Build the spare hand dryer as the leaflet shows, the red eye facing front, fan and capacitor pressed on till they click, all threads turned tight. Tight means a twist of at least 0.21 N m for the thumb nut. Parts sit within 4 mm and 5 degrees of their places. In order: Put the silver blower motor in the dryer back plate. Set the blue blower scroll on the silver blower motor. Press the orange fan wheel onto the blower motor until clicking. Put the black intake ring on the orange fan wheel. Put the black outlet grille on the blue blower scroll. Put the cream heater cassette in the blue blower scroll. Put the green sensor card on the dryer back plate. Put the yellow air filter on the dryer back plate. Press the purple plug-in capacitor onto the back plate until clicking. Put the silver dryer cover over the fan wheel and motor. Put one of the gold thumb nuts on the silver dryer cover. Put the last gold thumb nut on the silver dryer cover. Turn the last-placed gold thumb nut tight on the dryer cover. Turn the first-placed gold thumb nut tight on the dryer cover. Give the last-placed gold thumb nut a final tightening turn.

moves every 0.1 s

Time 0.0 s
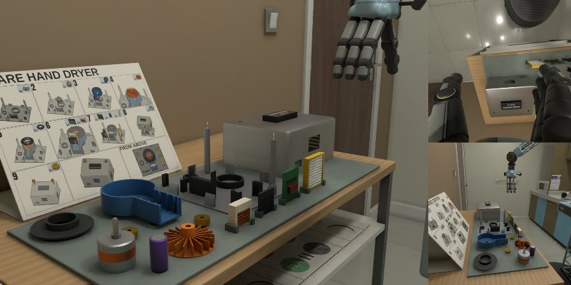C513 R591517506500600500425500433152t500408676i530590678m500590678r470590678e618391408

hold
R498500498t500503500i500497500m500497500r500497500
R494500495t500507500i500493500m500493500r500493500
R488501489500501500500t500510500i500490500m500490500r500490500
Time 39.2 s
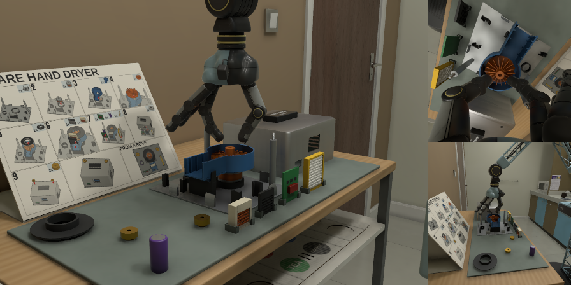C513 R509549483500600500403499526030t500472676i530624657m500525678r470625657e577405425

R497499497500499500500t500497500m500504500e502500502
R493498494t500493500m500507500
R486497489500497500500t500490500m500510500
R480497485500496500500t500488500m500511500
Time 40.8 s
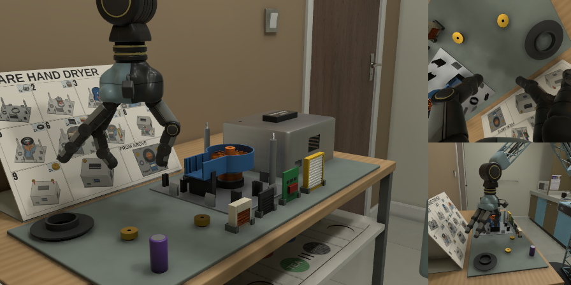C513 R462553448501600500400501493070t500453676i530624657m500545678r470625657e552413420

R460510470500492501500
R463511471500493500500
R468510475500494500500
R474508480500495501500
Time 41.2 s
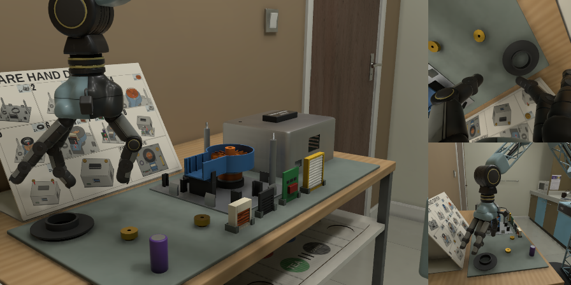C513 R447558437501600500401501483070t500453676i530624657m500545678r470625657e540420417

R480507484500495501500
R482507486500496501500
R481508486500496500500e487513501
R481510485500496500500e486514500
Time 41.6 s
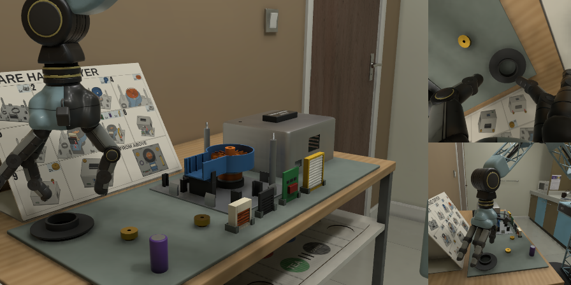C513 R439561430501600500403501476070t500453676i530624657m500545678r470625657e534425417

R485508489500497501500
R492505493
R497502497
R498501499500499500500
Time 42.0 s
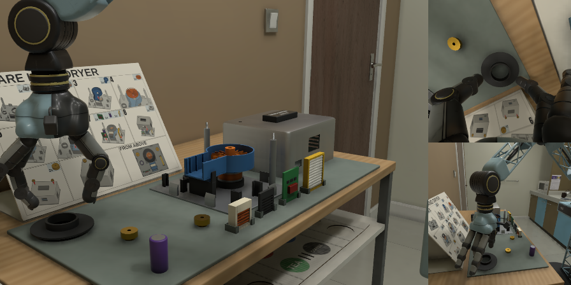C513 R435563428500600500403500475070t500453676i530624657m500545678r470625657e530428416

R499501499
hold
R501500500
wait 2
R501504500
